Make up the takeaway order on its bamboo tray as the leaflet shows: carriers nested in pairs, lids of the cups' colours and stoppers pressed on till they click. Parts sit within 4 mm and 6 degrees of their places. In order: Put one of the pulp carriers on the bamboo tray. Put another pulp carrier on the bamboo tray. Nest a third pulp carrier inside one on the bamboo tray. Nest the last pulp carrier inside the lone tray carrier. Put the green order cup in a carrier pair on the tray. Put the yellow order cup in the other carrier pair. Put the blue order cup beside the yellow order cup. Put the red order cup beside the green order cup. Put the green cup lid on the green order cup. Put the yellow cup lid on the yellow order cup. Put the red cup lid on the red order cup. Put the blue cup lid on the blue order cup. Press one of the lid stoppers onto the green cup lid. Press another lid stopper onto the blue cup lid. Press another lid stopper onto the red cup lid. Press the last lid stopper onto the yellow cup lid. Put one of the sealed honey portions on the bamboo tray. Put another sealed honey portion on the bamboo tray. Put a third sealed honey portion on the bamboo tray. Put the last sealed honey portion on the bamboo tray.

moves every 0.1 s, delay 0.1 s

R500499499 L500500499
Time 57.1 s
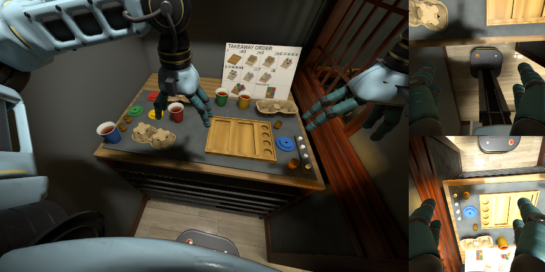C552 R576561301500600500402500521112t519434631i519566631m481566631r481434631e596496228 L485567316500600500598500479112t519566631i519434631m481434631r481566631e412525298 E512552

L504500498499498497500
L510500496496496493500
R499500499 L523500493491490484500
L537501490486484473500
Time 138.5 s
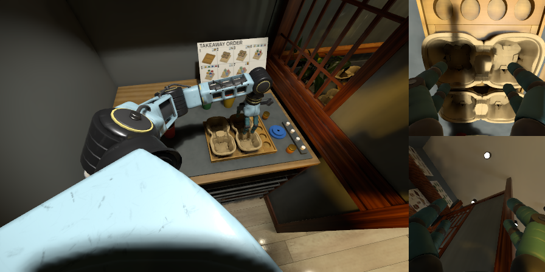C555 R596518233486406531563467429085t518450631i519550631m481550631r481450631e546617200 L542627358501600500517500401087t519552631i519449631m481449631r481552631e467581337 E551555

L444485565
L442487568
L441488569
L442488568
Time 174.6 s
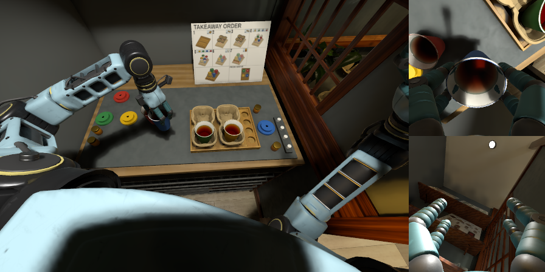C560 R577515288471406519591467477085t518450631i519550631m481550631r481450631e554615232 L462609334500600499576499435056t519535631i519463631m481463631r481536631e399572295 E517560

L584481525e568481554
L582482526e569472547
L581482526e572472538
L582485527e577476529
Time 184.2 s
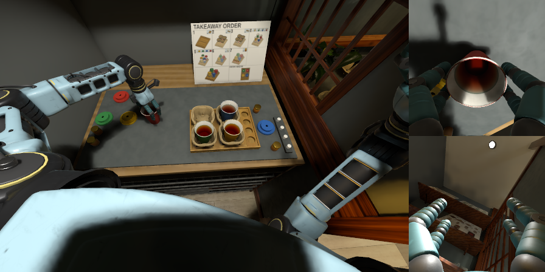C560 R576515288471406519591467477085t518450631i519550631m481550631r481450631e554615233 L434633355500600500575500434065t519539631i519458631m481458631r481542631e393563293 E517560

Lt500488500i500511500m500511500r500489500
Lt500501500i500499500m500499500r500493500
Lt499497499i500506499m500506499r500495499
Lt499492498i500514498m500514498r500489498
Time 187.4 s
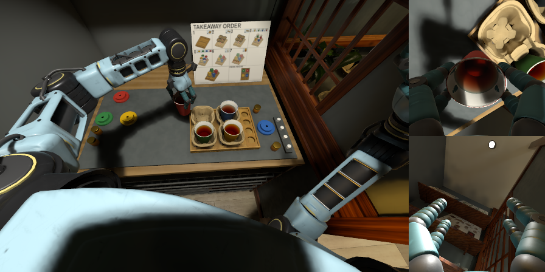C560 R576515287471406519591467477085t518450631i519550631m481550631r481450631e553615232 L482613354499600500576500434057t519536631i519462631m481462631r481537631e419565311 E517560

L553502496
L533508497
L516508498
L506505498
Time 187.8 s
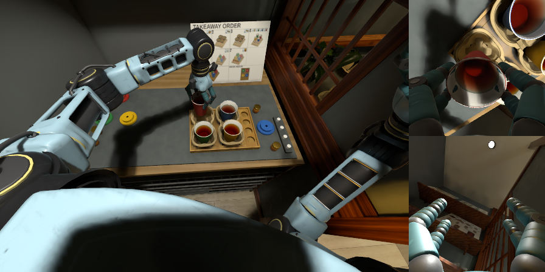C560 R576515287471406519591467477085t518450631i519550631m481550631r481450631e553615232 L495614354499600500576500435057t519536631i519462631m481462631r481537631e430567314 E517560

hold
hold
hold
hold
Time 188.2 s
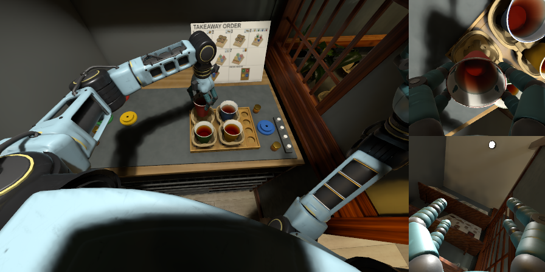C560 R576515287471406519591467477085t518450631i519550631m481550631r481450631e553615232 L496615354500600500576500435057t519536631i519462631m481462631r481537631e431567314 E517560

L500499499
hold
L500502499500500499500
L499508500
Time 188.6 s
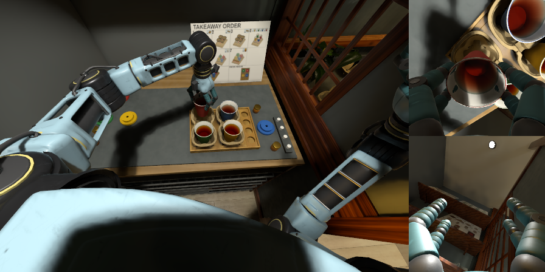C560 R576515287471406519591467477085t518450631i519550631m481550631r481450631e553615232 L496615354500600500576500435057t519536631i519462631m481462631r481537631e431567314 E517560

L499518500
L499529499
L500534499
L500531498
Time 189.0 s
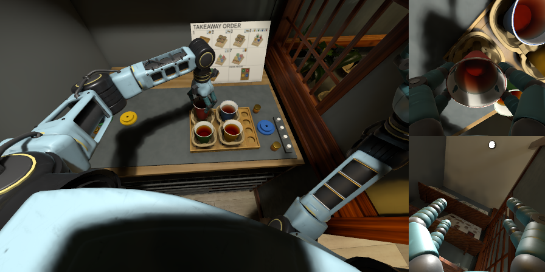C560 R576515287471406519591467477085t518450631i519550631m481550631r481450631e553615232 L496623354500600500576500435057t519536631i519462631m481462631r481537631e431570313 E517560

L500522499
L499514498
L500508499
hold
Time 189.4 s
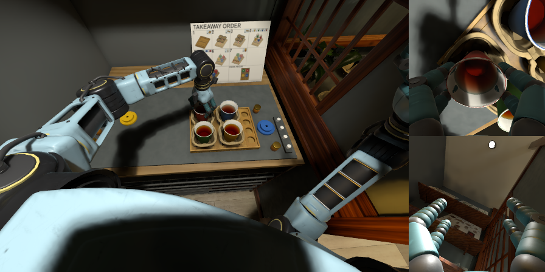C560 R576515287471406519591467477085t518450631i519550631m481550631r481450631e553615232 L496629354500600500576500435057t519536631i519462631m481462631r481537631e431573312 E517560

L500502499t500494499i500508499m500509499r500492499
Lt500499500i500499500m500499500r500499500
Lt500502500i500498500m500498500r500502500
Lt500504500i500496500m500496500r500504500
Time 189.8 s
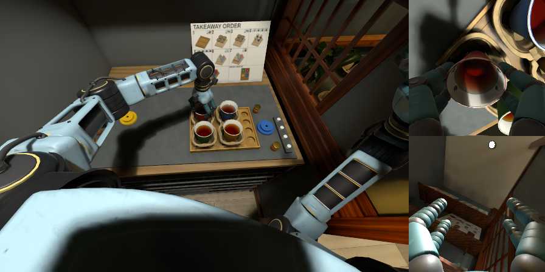C560 R576515287471406519591467477085t518450631i519550631m481550631r481450631e553615232 L496630354500600500576500435060t519537631i519460631m481460631r481538631e432573313 E517560

Lt500511500i500490500m500490500r500510500
Lt499516500i500486500m500486500r500515500
Lt499512500i500490500m500491500r500511500
Lt499505500i500496500m500496500r500506500
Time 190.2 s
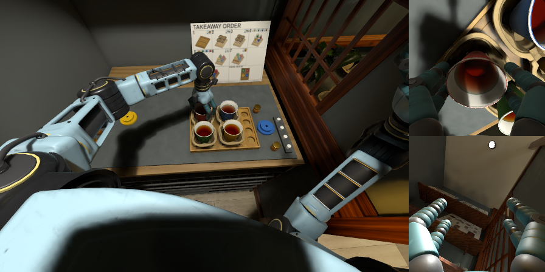C560 R576515287471406519591467477085t518450631i519550631m481550631r481450631e553615232 L496630354500600500576500435086t519551631i519449631m481449631r481550631e432573312 E517560

hold
hold
hold
hold
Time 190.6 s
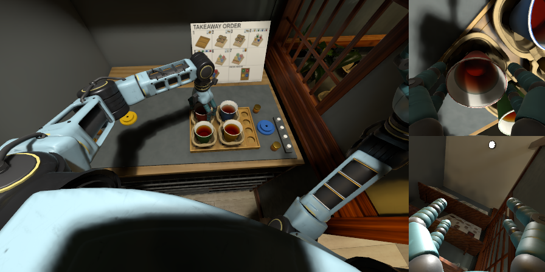C560 R576515287471406519591467477085t518450631i519550631m481550631r481450631e553615232 L496630354500600500576500435086t518552631i519449631m481449631r481551631e432573312 E517560

hold
hold
L499500499
hold
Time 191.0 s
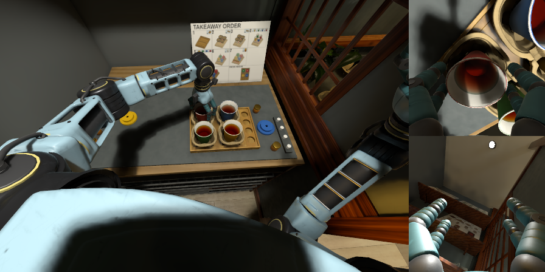C560 R576515287471406519591467477085t518450631i519550631m481550631r481450631e553615232 L496630354500600500576500435086t518552631i519449631m481449631r481551631e432573312 E517560

hold
L499491499
L498482499
L494468499e493485504
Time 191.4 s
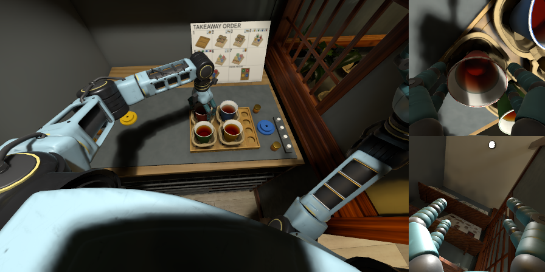C560 R576515287471406519591467477085t518450631i519550631m481550631r481450631e553615232 L496628354500600500576500435086t518552631i519449631m481449631r481551631e431572313 E517560

L486460499
L465463500
L444474501
L427489501
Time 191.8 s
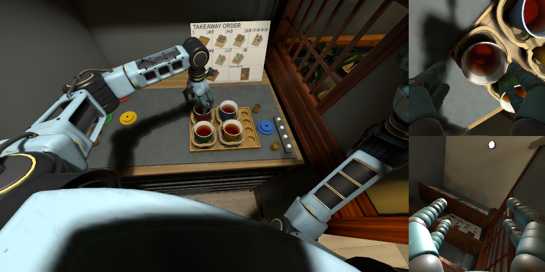C560 R576515287471406519591467477085t518450631i519550631m481550631r481450631e553615232 L487617355501600501576500435086t518551631i519449631m481449631r481551631e422567312 E517560

L418501501
L414509501
L413512501e446489467
L413513501e451485466
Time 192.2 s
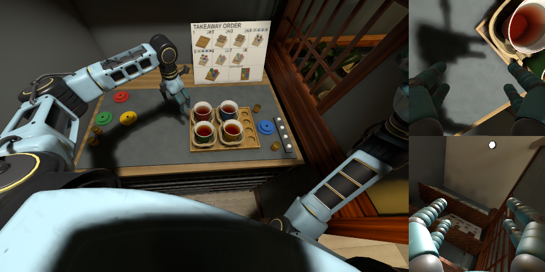C560 R576515287471406519591467477085t518450631i519550631m481550631r481450631e554615233 L461619355501600500576499435086t518551631i519449631m481449631r481551631e404565303 E517560

L413513501
L413514500
L413514501500501501500
L414514500
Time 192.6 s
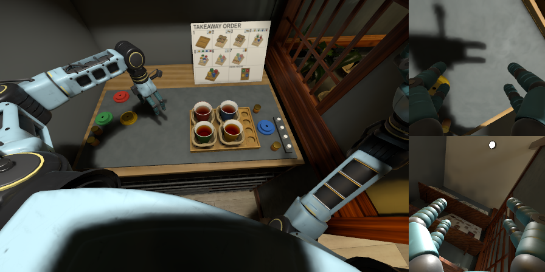C560 R576515288471406519591467477085t518450631i519550631m481550631r481450631e554615233 L437623356501600500576499434086t518551631i519449631m481449631r481551631e394562295 E517560

L414513501
L414513501
L414513501
L413513501
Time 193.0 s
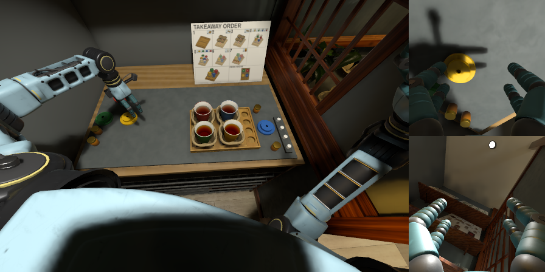C560 R577515288471406519591467477085t518450631i519550631m481550631r481450631e554615233 L406628356501600500575499434086t518551631i519449631m481449631r481551631e386557284 E517560

L414513501
L417512501
L424512500
L440509500
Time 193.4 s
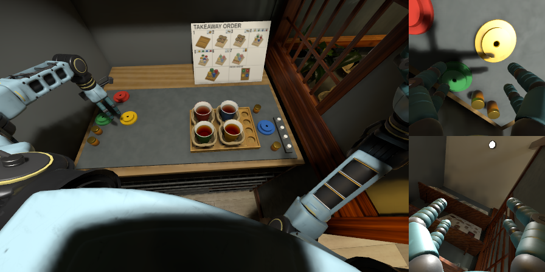C560 R577515288471406519591467477085t518450631i519550631m481550631r481450631e554615233 L380632357501600500575499434086t518551631i519449631m481449631r481551631e385557283 E517560

L457507499
L475503498
hold
hold
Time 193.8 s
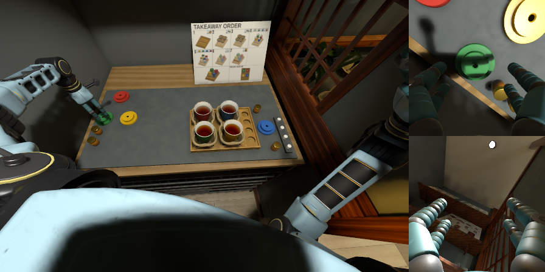C560 R577515288471406519591467477085t518450631i519550631m481550631r481450631e554615233 L368634357501600500575499434086t518551631i519449631m481449631r481551631e387559285 E517560

L500499499
hold
hold
hold
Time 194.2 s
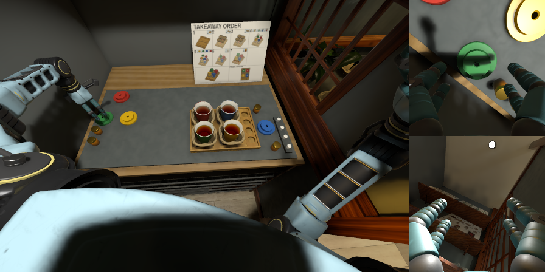C560 R577515288471406519591467477085t518450631i519550631m481550631r481450631e554615233 L368634357500600500575500434086t518551631i519449631m481449631r481551631e387559285 E517560

hold
hold
L502499499
hold
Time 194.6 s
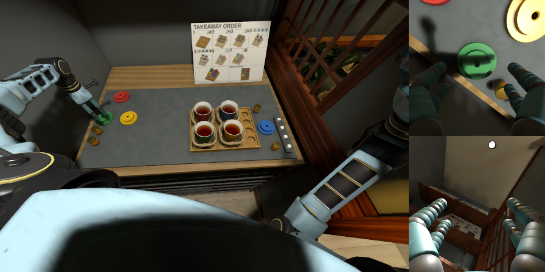C560 R577515288471406519591467477085t518450631i519550631m481550631r481450631e554615233 L368634357500600500575500434086t518551631i519449631m481449631r481551631e387559285 E517560

hold
hold
hold
L501508498
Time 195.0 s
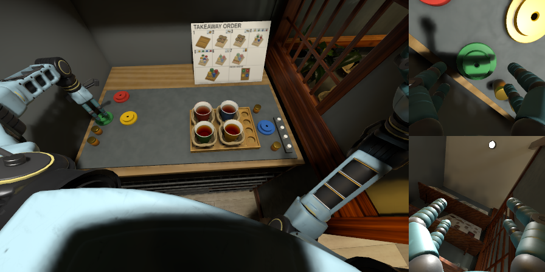C560 R577515288471406519591467477085t518450631i519550631m481550631r481450631e554615233 L368634357500600500575500434086t518551631i519449631m481449631r481551631e387559285 E517560

L501519499
L501532499
L501539499
L501534498
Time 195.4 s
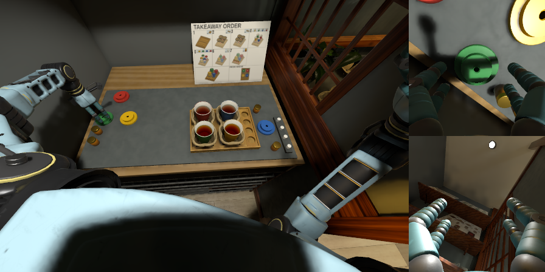C560 R577515288471406519591467477085t518450631i519550631m481550631r481450631e554615233 L369643357501600500575499434086t518551631i519449631m481449631r481551631e389563288 E517560

L501524498
L500513498501501501500
hold
hold
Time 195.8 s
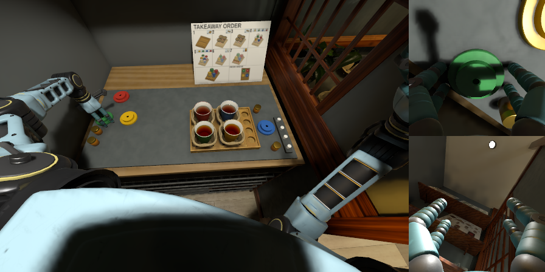C560 R577515288471406519591467477085t518450631i519550631m481550631r481450631e554615233 L369649357500600500575500433086t518551631i519449631m481449631r481551631e391566289 E517560

Lt500493500i500506500m500506500r500495500
Lt500487500i500512500m500512500r500489500
Lt500487500m500512500r500489500
Lt500500501i500499500m500499500r500488500
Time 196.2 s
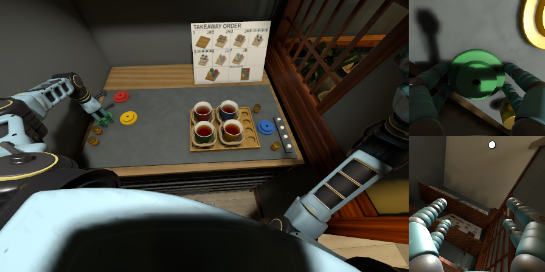C560 R577515288471406519591467477085t518450631i519550631m481550631r481450631e554615233 L368649357500600500574500433075t518545631i519454631m481454631r481546631e391566289 E517560

Lt500498500i500501500m500501500r500499500
Lt500494500i500507500m500507500r500495500
Lt500490500i500515500m500515500r500491500
Lt500489500i500518500m500518500r500487500
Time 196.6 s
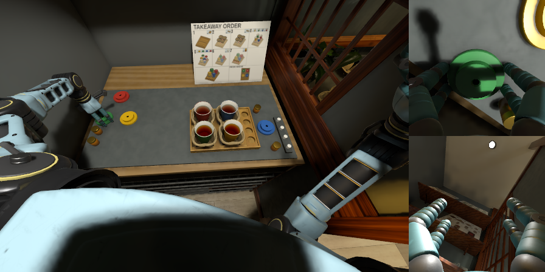C560 R577515288471406519591467477085t518450631i519550631m481550631r481450631e554615233 L368649357500600500574500433074t519544631i519454631m481454631r481545631e391566289 E517560

hold
Li500515500m500515500
Lr500487500
L501500499
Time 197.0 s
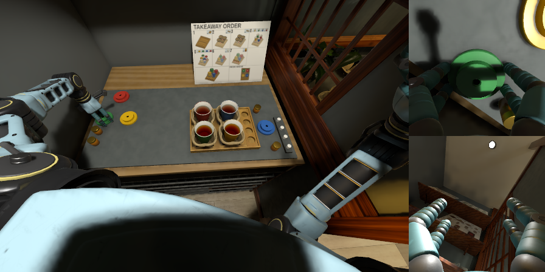C560 R577515288471406519591467477085t518450631i519550631m481550631r481450631e554615233 L368649357500600500574500433073t519544631i519455631m481455631r481544631e391566289 E517560

hold
hold
L504493498
L510486497
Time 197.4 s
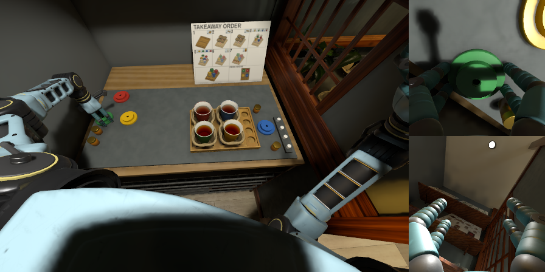C560 R577515288471406519591467477085t518450631i519550631m481550631r481450631e554615233 L369649357500600500574500433073t519544631i519455631m481455631r481544631e391566289 E517560

L526477493
L544472487
L562472482
L573474479
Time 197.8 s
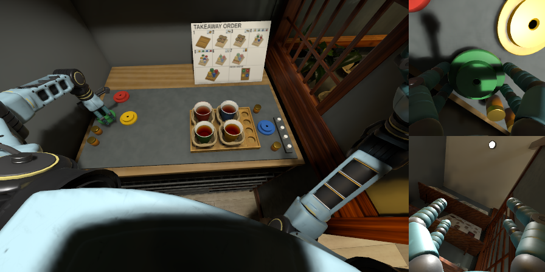C560 R577515288471406518591467477085t518450631i519550631m481550631r481450631e554615233 L380642355499600501574501433073t519544631i519455631m481455631r481544631e385559282 E517560

L579477478499499499500
L581478477
L582479477
L583479477
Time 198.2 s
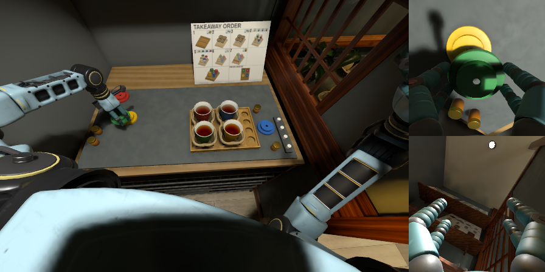C560 R577515288471406518591467477085t518450631i519550631m481550631r481450631e554615233 L405635348499600501575501434073t519544631i519455631m481455631r481544631e383555279 E517560

L582478477e505503510
L582478477e509505516
L582478477e514509522
L583478478e518515526
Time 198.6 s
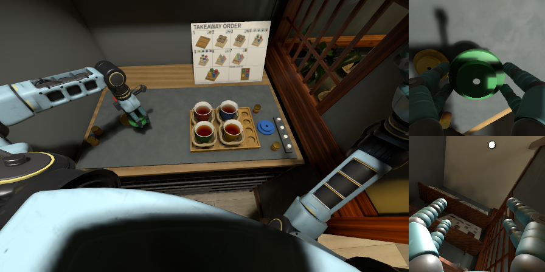C560 R577515288471406518591467477085t518450631i519550631m481550631r481450631e554615233 L430629342500600500575500434073t519544631i519455631m481455631r481544631e385556283 E517560

L582478478
L582479478500499500500
L582479478
L582479477
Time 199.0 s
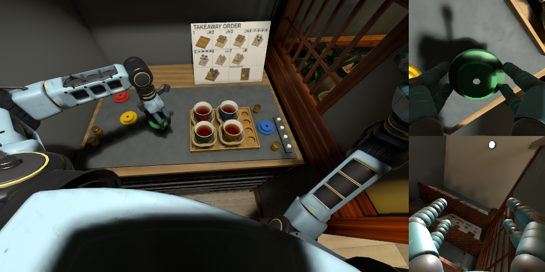C560 R576515288471406519591467477085t518450631i519550631m481550631r481450631e554615233 L456622335499600500575501434073t519544631i519455631m481455631r481544631e393563293 E517560

L582479477
L581479477e557515539
L578483478500500499500
L571489480
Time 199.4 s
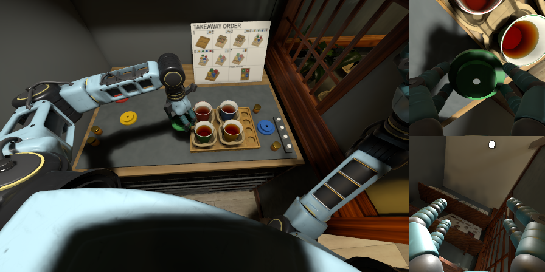C560 R576515288471406519591467477085t518450631i519550631m481550631r481450631e554615233 L479616330499600500576501435073t519544631i519455631m481455631r481544631e405568303 E517560

L554499484
L536507489
L519508493
hold
